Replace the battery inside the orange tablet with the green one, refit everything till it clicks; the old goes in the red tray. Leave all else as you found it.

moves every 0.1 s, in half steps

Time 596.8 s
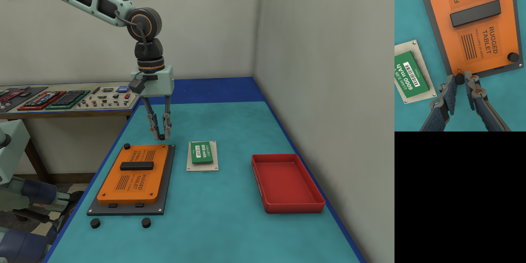C530 R471580389500600500400500502017e390477391

R502514561
R501526563
R501542544
R500552521
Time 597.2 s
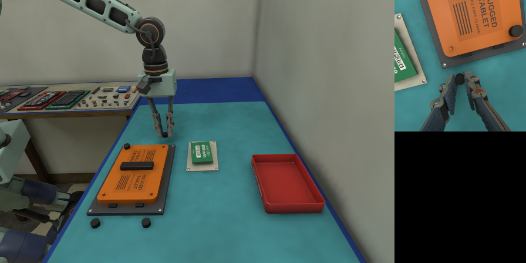C530 R471587400500600499400500502017e391479396

R500546506
R499530502
R500514500
hold
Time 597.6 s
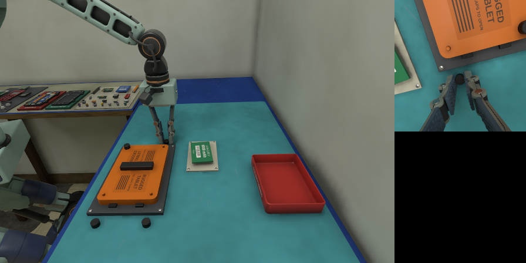C530 R471593401500600500400500502017e394481396

hold
hold
R500500500500500500511
hold
hold
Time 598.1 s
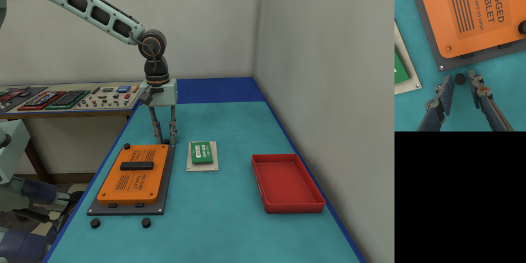C530 R471593401500600500400500502028e394481396

hold
R500492500
R500478500
R495462496500500500504
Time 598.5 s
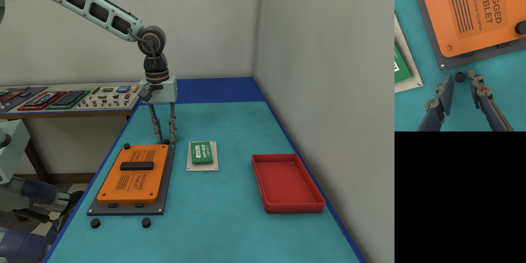C530 R471590400500600500400500502028e393480396

R488448492
R467452484
R441470469
R423488459
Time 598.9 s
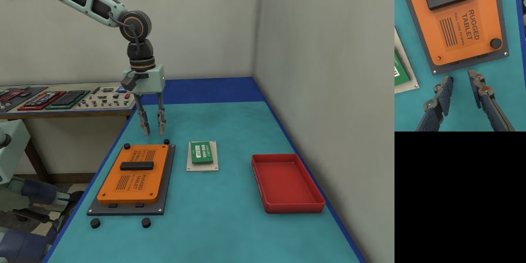C530 R461582395500600500400500502032e384473394

R418496455
R423502459
R430506463
R451516474
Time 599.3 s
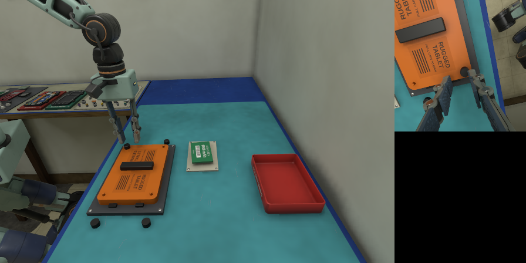C530 R445582387500600500400500502032e371466390

R478526489
R496526499
hold
R502502501
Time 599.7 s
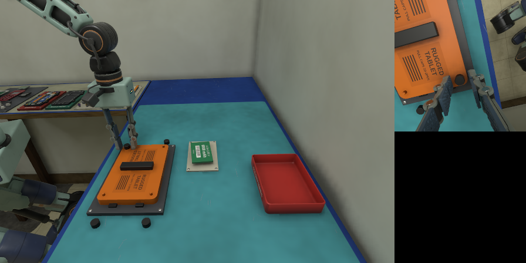C530 R444586386500600500400500502032e371466389

hold
hold
hold
R501498498500500500474
hold
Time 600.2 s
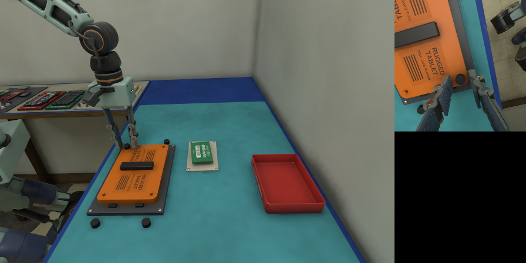C530 R444586386500600500400500502029e372466389

hold
hold
hold
hold
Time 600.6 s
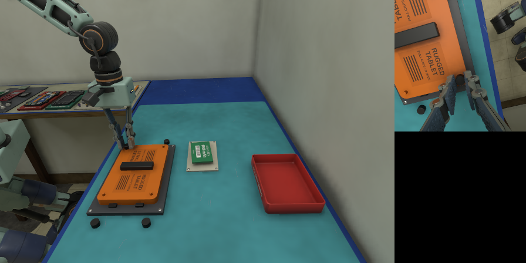C530 R444586386499600500400499502017e372466389

hold
R502492501
R500484500
R500468500
R500456500
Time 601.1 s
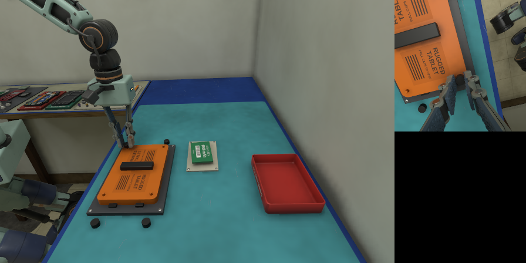C530 R444583386500600500400500502017e370466389

R500478500
hold
hold
hold
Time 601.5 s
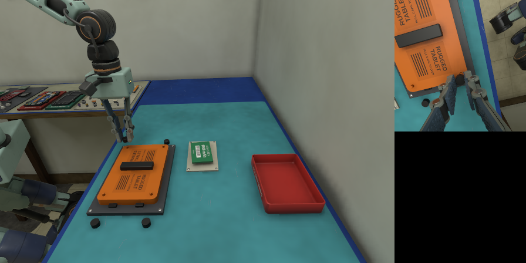C530 R444580386500600500400500502017e369465389

R497502522
R498504547
R499514565
R501526565
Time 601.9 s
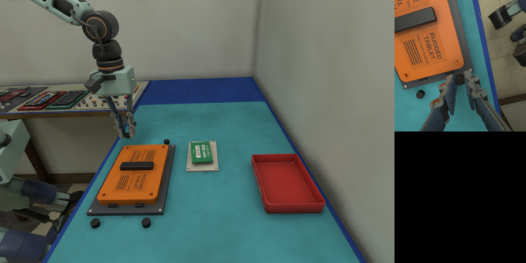C530 R444581393500600500400500502017e369465391

R500542546
R501552523
R502544507
R499530502
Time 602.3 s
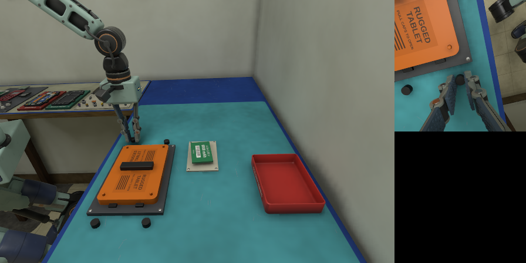C530 R444591401499600500400499502017e375468394

R498516499
hold
hold
R501502498500500500511
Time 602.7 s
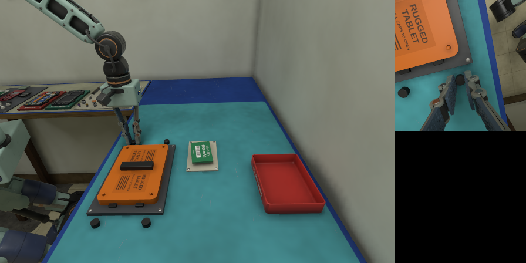C530 R444593401500600500400500502017e375468394

hold
hold
R500500500
R500492500
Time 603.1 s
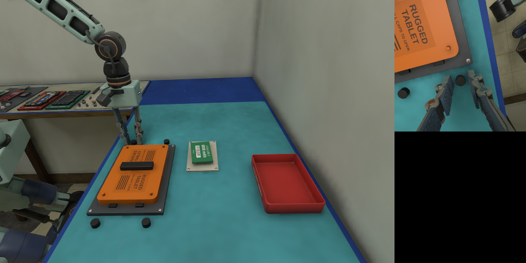C530 R444593401500600500400500502028e375468394

R500478500
R501462496500500500540
R504448487500500500540
R511452464500500500540
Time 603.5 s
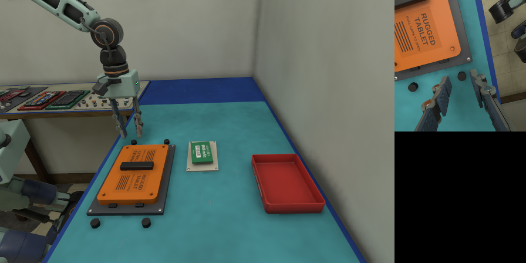C530 R444584399500600500400500502043e371466393

R520470437500500500540
R528488418500500500540
R530498409500500500533e526510485
R530500409
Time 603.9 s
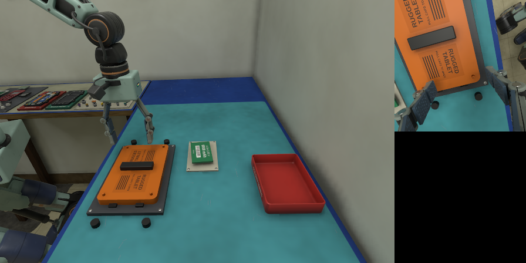C530 R450581381500600500400500502096e374467389

R530500409
R528504417
R522512429
R517520453
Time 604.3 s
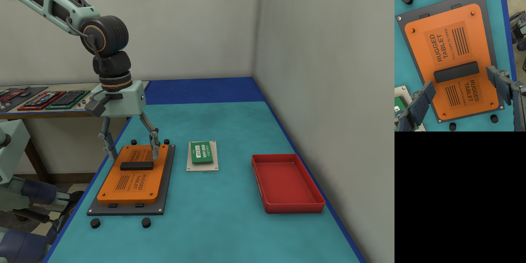C530 R456582366500600501400500502096e380471384

R508526480
R501522498
R497512501
R500502500
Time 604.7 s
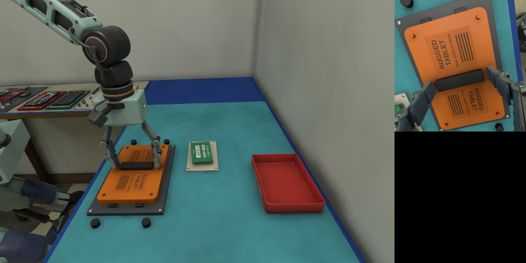C530 R457587363500600500400500502096e383472382

hold
hold
R500500500500500500478
hold
hold
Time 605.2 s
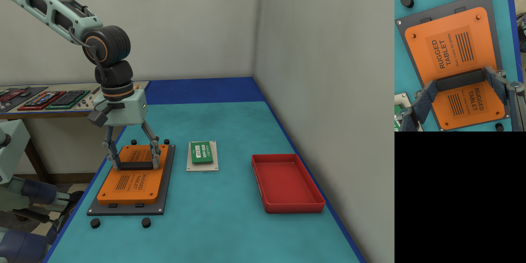C530 R457587363500600500400500502088e383472383

hold
hold
hold
R500496500
R500488500
